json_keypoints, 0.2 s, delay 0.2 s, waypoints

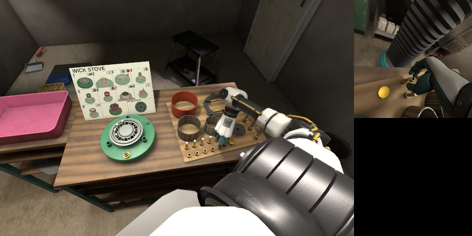R 224 -480 79, -2 6 -100, -44 90 6, 23, tips 15 28 125, 24 65 126, 7 65 126, -10 40 66, -21 39 59. Base. Head -39 52. Camera 48 -54 775, 49 -38 -79, -62 -78 0
{"arm": {"points": [226.4, -486.4, 199.0, 233.6, -498.7, 78.0, 214.9, -460.5, 80.4], "thumb": [15.2, 27.7, 125.0], "index": [23.9, 65.3, 125.5], "middle": [6.5, 65.4, 125.5], "ring": [-10.1, 40.2, 65.7], "little": [-21.2, 39.1, 59.4]}, "base": [0.0, 0.0, 0.000], "head": [-0.674, 0.901]}

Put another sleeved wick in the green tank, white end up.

{"arm": {"points": [227.5, -484.8, 187.0, 234.2, -497.7, 66.0, 215.9, -459.2, 68.4], "thumb": [15.2, 26.9, 124.8], "ring": [-10.2, 40.2, 65.6], "little": [-21.2, 39.0, 59.5]}, "base": [-0.1, -0.1, 0.000], "head": [-0.673, 0.901]}
